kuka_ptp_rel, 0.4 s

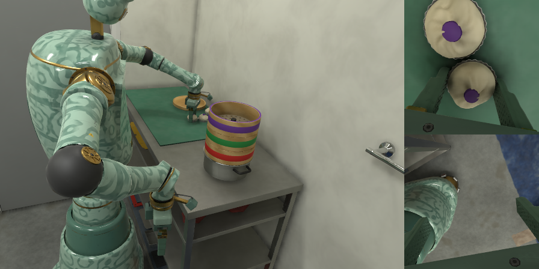R joints 46 91 -83 134 79 -72 71, 239 -380 892, -1 0 -100, 1 -100 0, 110. L joints 67 63 -85 82 104 -81 17, 464 442 883, 1 0 -100, -43 -90 0, 56. Torso joints 391. Base. Camera 180 -1006 1579, 21 86 -47, 98 -18 10

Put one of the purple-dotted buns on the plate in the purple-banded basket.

R: PTP_REL {A1 -0.03, A2 0.08, A3 -0.03, A4 0.02, A5 -0.07, A6 0.12, A7 -0.07}
L: PTP_REL {A1 1.99, A2 1.41, A3 0.39, A4 2.87, A5 1.47, A6 -3.15, A7 2.40}
L: GRIP(49.8)
